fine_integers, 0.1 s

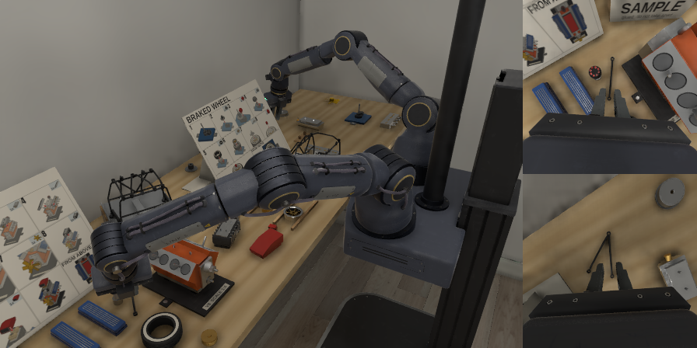R 679 -367 66, 23 -12 -97, -45 -90 1, 22. L 472 642 66, 34 -28 -90, -62 -78 1, 14. Base. Camera -149 1066 751, 46 -73 -50, -85 -52 -3
67888,-36705,6571,29715,-6969,3900,2207,47181,64214,6615,27548,-9561,6420,1440,0,0,0

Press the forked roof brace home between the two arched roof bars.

67918,-36724,6498,29714,-6968,3895,2207,47331,64101,6132,27594,-9550,6408,1440,1,21,1
